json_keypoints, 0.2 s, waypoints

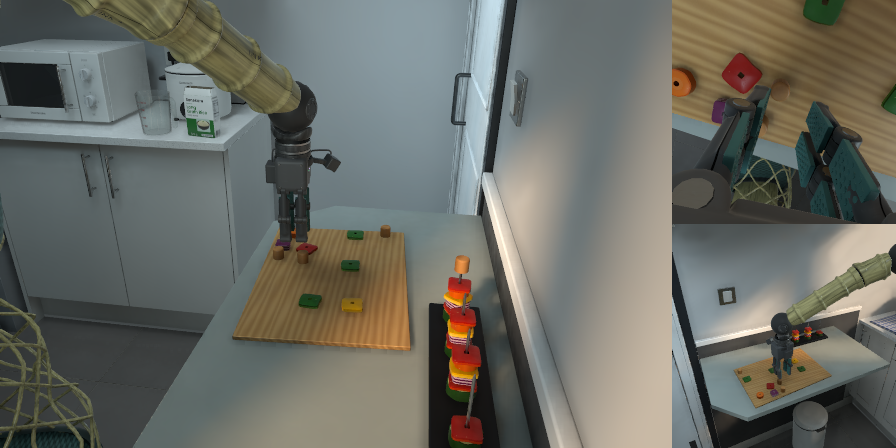R 760 -170 87, 0 0 -100, -27 -96 0, 36. Camera 637 -1072 525, 20 88 -43, 98 -22 1
{"arm": {"points": [760.6, -170.1, 206.8, 767.8, -143.2, 86.7, 753.0, -196.9, 86.8]}}

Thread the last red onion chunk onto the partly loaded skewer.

{"arm": {"points": [747.5, -124.4, 189.2, 754.6, -97.4, 69.2, 740.1, -151.2, 69.2]}}
